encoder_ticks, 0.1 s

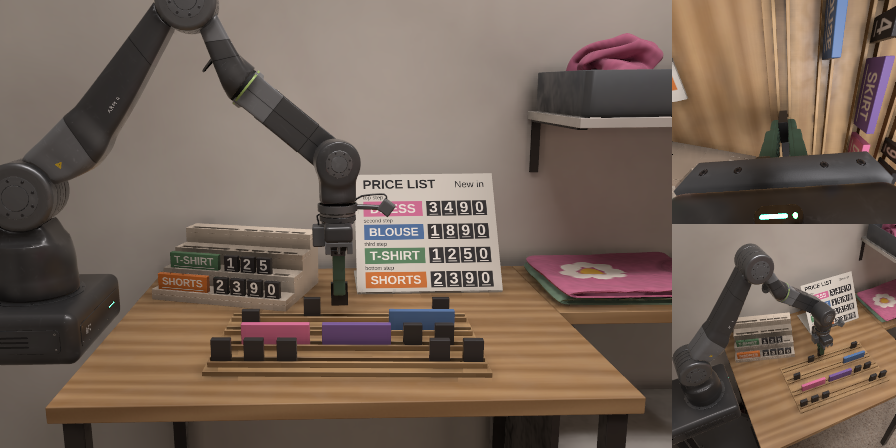R joints -5 49 81 0 49 6, 603 -17 870, 1 0 -100, -1 -100 0, 11. Torso joints 465. Base. Camera 572 -1167 1225, 2 98 -20, 100 -3 -1
1990,2607,2969,2046,2609,2112,11,465,0,0,2048

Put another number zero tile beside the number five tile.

1982,2586,2972,2048,2633,1991,0,465,0,0,2048
